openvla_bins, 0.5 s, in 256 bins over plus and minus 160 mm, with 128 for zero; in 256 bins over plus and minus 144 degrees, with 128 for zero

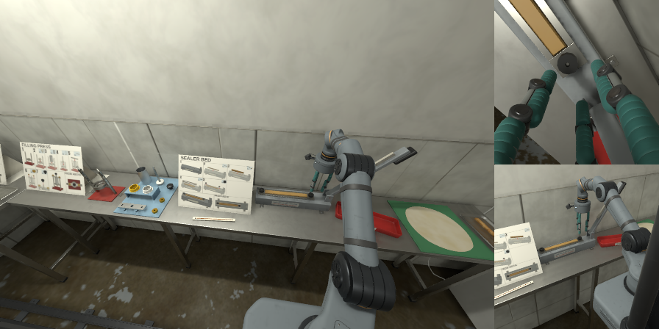R 373 122 888, 0 78 63, 0 -63 78, 48. Camera 790, 0 -78 -63

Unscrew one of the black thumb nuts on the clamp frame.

128 136 134 128 128 128 96
